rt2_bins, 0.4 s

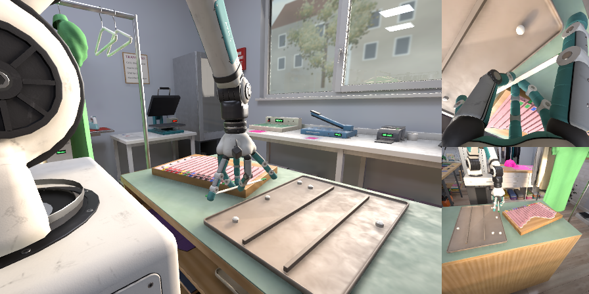R 499 179 69, 3 -1 -100, 11 99 -1, 10, tips 0 -13 147, 107 -35 134, 8 11 147, -8 10 147, -106 -34 135. Base. Camera 100 -234 299, 62 75 -21, 77 -64 -2

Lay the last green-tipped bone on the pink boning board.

0 92 155 124 129 127 184 255 128 128 128 128 128 128 128 128 128 128 128 128 128 128 128 128 128 128
